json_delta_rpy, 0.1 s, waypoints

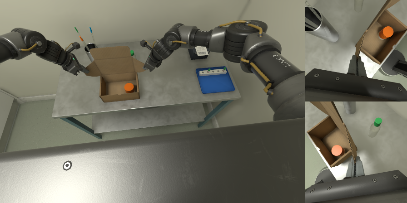R 629 -25 176, 26 42 -87, 89 -46 4, 2. L 632 301 186, 21 -31 -93, -89 -45 -4, 2. Base. Camera 110 -7 818, 42 -5 -91, -11 -99 0

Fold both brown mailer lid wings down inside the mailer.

{"right": {"position": {"x": -45.0, "y": 52.6, "z": -10.7}, "rotation": {"roll": 6.8, "pitch": -1.9, "yaw": -53.4}, "grip": 0.00}, "left": {"position": {"x": -43.1, "y": -46.4, "z": -8.5}, "rotation": {"roll": -7.3, "pitch": -2.2, "yaw": 53.5}, "grip": 0.00}}
